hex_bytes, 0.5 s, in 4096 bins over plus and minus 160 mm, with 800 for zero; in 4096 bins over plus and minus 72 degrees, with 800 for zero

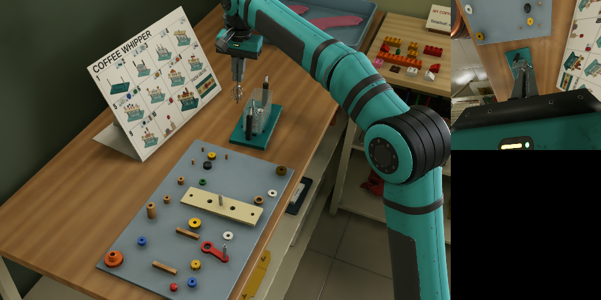R 38 753 1140, -1 100 -2, -95 -1 32, 4. Camera 980, 0 67 75, 100 -1 0

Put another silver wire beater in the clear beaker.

3796907967FE808800FF0
